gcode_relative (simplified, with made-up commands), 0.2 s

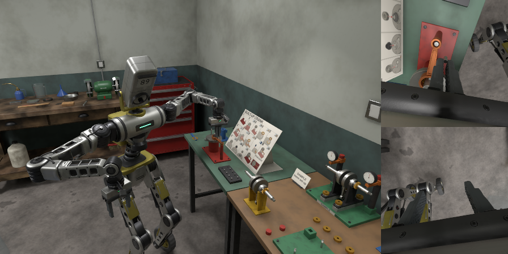R 330 -321 132, 0 0 -100, 0 -100 0, 70. L 245 453 179, 1 0 -100, -48 -88 0, 6. Base. Camera 1132 -723 850, -64 67 -39, 73 69 -2

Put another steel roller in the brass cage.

T2 G91 G1 X-34.3 Y28.3 Z16.8 A0.0 B0.0 C0.0 S5.7
